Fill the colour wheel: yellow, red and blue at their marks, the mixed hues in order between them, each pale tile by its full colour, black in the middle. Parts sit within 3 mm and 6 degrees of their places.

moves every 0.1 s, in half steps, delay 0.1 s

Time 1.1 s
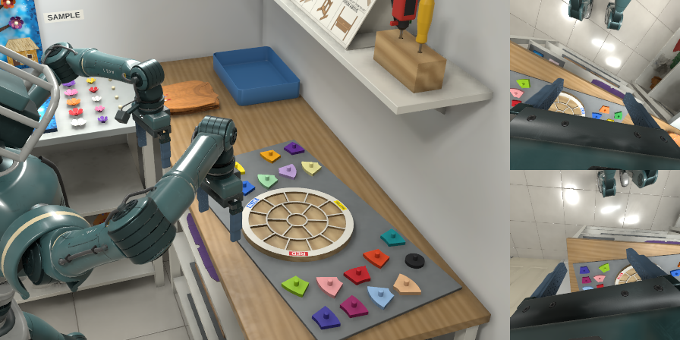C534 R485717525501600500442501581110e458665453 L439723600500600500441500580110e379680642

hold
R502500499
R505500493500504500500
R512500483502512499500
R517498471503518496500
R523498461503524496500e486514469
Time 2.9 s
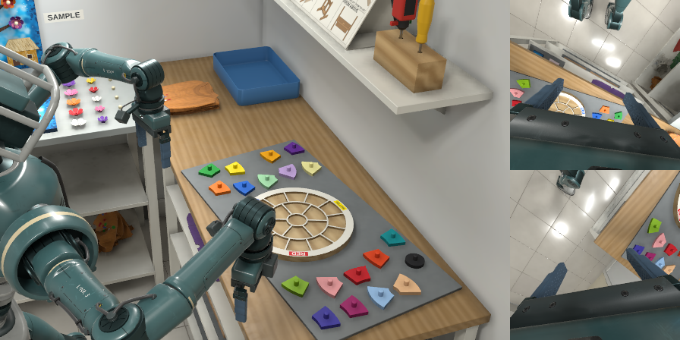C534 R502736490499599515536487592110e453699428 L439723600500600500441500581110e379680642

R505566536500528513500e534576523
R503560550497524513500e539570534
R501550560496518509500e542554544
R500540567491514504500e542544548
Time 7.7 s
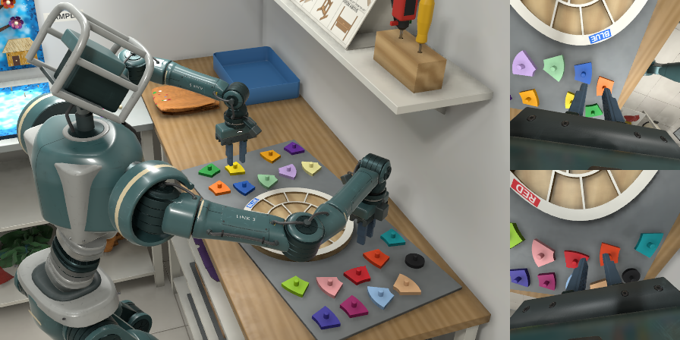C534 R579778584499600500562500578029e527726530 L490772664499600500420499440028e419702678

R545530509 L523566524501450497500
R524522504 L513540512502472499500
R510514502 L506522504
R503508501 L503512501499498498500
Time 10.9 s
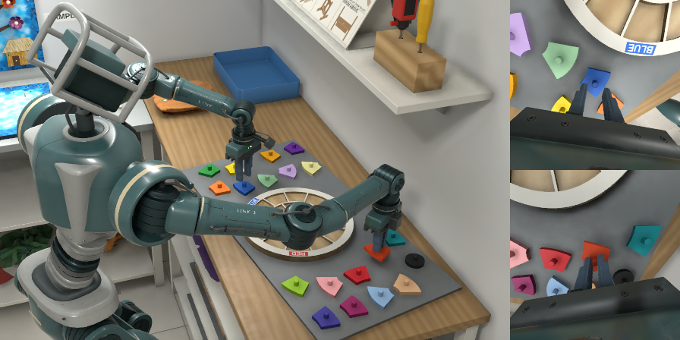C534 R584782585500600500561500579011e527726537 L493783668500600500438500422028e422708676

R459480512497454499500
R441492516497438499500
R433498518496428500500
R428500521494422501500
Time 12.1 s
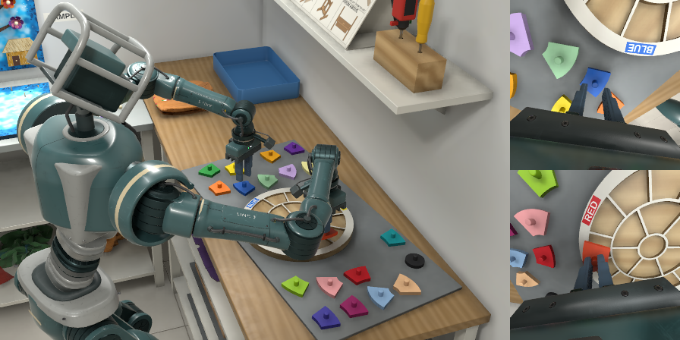C534 R548779597504600493434508575011e527727529 L493783668500600500438500422028e422708676

R498510501
R501506502500500500500
hold
hold
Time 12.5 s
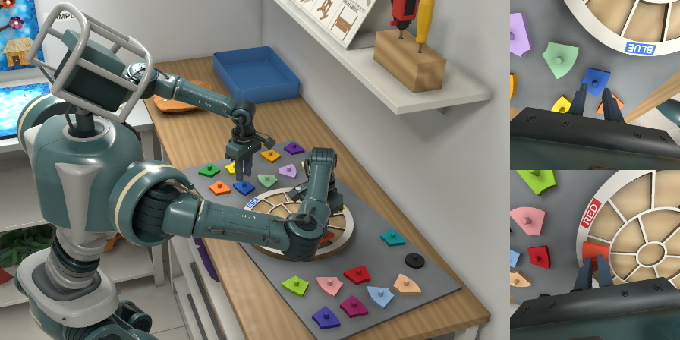C534 R548781597504600493433508573011e527728529 L493783668500600500438500422028e422708676

hold
R500506500500506500500 L500506500
R499512498500510500500 L502512499
R499518498500508500500 L502520499
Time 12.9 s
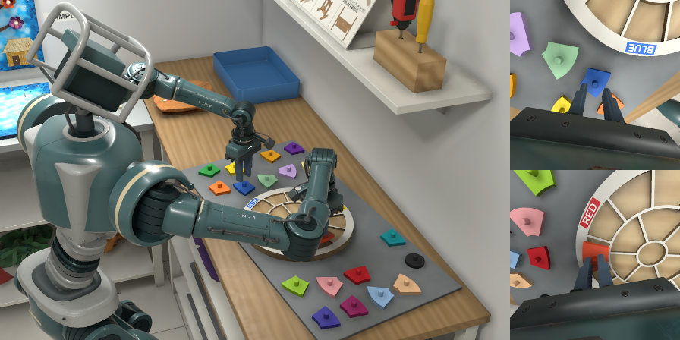C534 R548782597504600493435508576011e527728529 L493785667500600500438500422028e422709676

R500518500502506499500 L503524501
R500516500 L500524500
R498510501 L500520500
R497506504 L500512500
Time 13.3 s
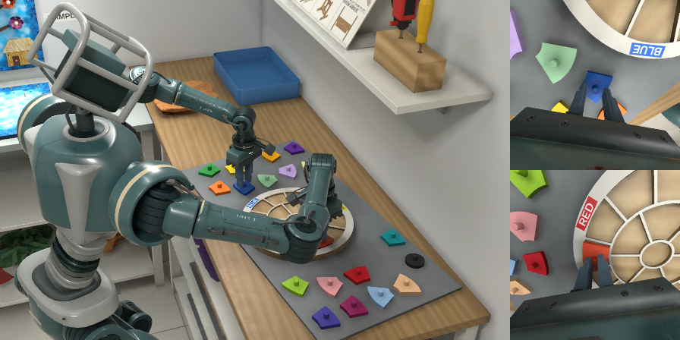C534 R548786597504600493437508578011e527730529 L494789668500600500438500422028e423712675

R498504505 L500506500500500500472
R499504503504500503500 L500504500
R500506500507500505500
R500508500509500504500
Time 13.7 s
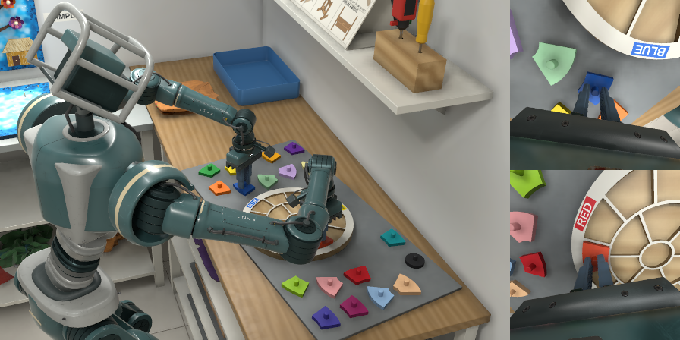C534 R547786598503600495437506578011e527730529 L494790668500600500438500422015e423712675

R500508500509500504500
hold
R500502500503500501500
hold
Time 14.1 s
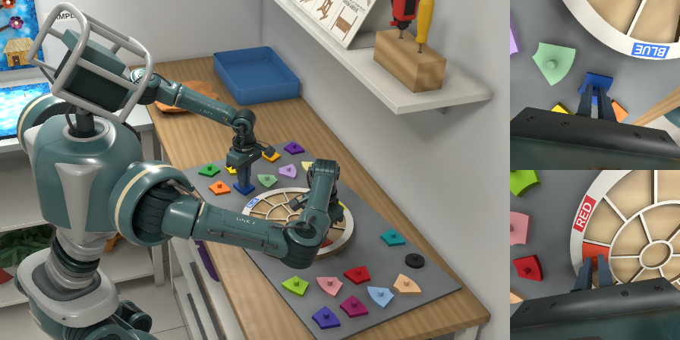C534 R547788597500600500437500578011e526731526 L494790668500600500438500422011e423712675

hold
R501500502500500500517 L500476500
L500454500
R500496500 L501444497500504500500
R499490498 L503450492500510500500
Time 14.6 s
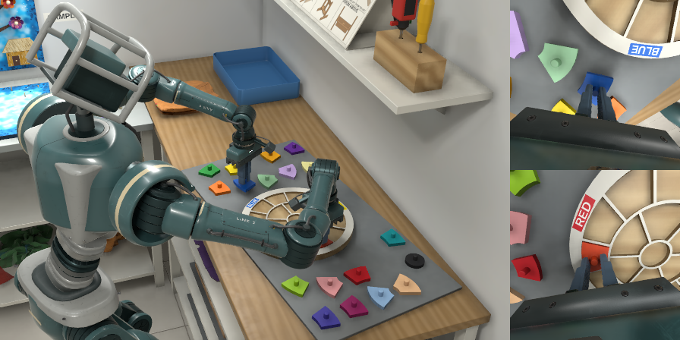C534 R548788598500600500437500578025e526731526 L494786668500600500438500422011e422710676

R499480494 L511462477501528502500e514478488
R495472485498498501500 L520480459502546504500e526484476
R480474456497494504500 L528492444503566505500
R466482423494488505500 L530496436501578506500
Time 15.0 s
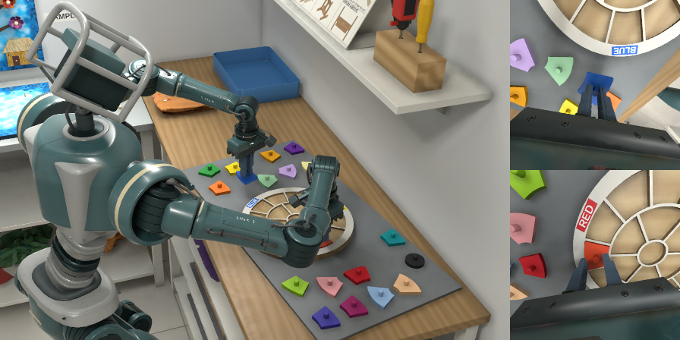C534 R546783595500600499436500577028e526729522 L497777661499600501420500441011e427705671

R454490395493484508500 L532498430501582506500
R446498379491482509500 L533500432500580504500
R444504380489482510500 L530502436498576505500
R449506394491484509500 L528506444498568505500
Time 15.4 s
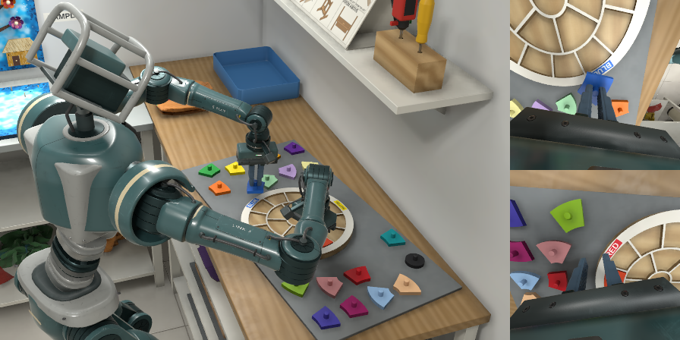C534 R536781572495600494428501569028e522724501 L504777646495600503400495497011e436707661

R466510428495488507500 L519512461500546504500
R482512460496494506500 L510514479501524502500
R492510484497498504500 L504514494500510500500
R498508496 L502510499
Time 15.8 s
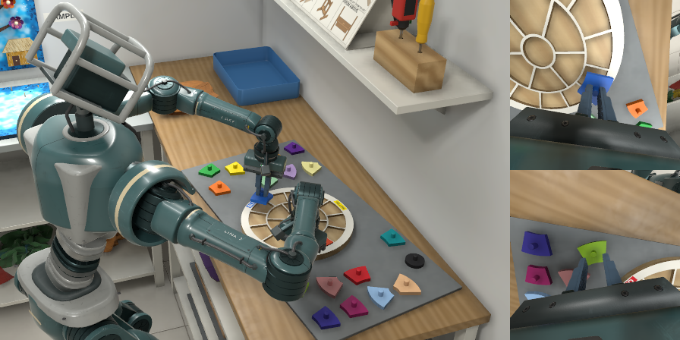C534 R530783559491599490423500564028e518722492 L507779639493600504404492527011e440710655

L500504500
L500502500500500500500
hold
hold
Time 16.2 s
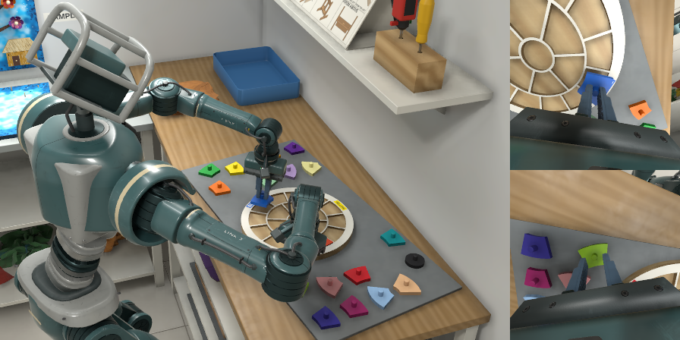C534 R529784559491599489423500564028e518722492 L507780639494600504404493527011e440710655

R500506500 L500506500
R502512499 L501514502
R502520499 L501520502
R502522499 L501520502
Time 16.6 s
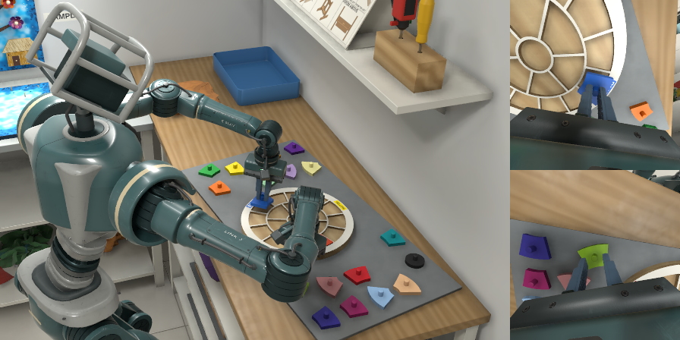C534 R530786558491599489423500564028e518723492 L508783639494600504404493527011e440712655

R502522499 L500516500
R500520500 L500512500
R500514500 L504506498
R501506502500498500472 L505502497
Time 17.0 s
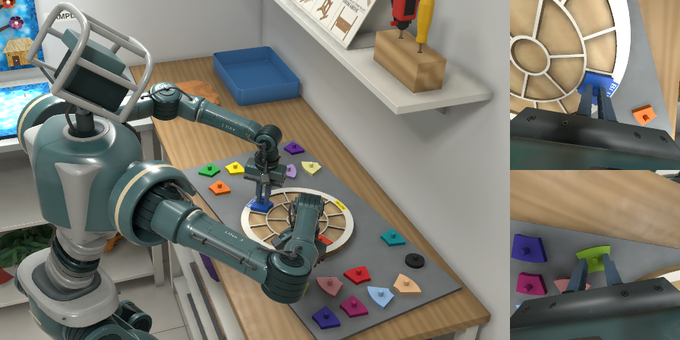C534 R530790558491599489423500564028e518723493 L508786639493600504404493527011e440713655

L503504496498500496500
L500508500496500493500
R500500500 L498508501496500491500
L498506501494500492500
